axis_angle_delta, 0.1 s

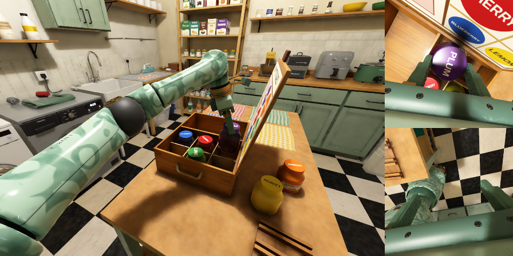R 350 -342 236, -5 0 -100, 0 -100 0, 110. L 672 109 194, 12 -31 -94, -94 -34 -1, 59. Base. Head 25 30. Camera 196 38 449, 79 37 -50, 42 -91 0

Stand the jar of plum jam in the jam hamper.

right position: 0.0 0.0 0.0
left position: 0.0 0.0 -1.9; rotation: -0.65 -0.25 0.72 0.7; gripper: 4.9
base: 0.0 0.0 0.0
